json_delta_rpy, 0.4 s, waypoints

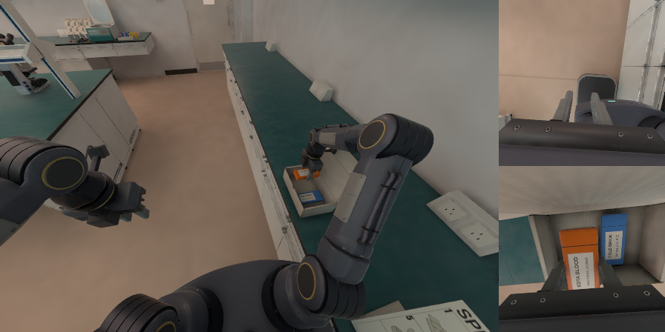R 495 -387 112, 0 0 -100, -100 0 0, 51. L 279 218 359, 17 -1 -99, 0 -100 1, 30. Base. Camera 49 -15 740, 65 -13 -75, -20 -98 0

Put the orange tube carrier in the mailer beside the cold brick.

{"right": {"position": {"x": -0.9, "y": -10.9, "z": -66.0}, "grip": 0.38}, "left": {"position": {"x": 0.4, "y": -0.5, "z": 0.0}, "rotation": {"roll": 0.0, "pitch": -0.1, "yaw": 0.0}}}
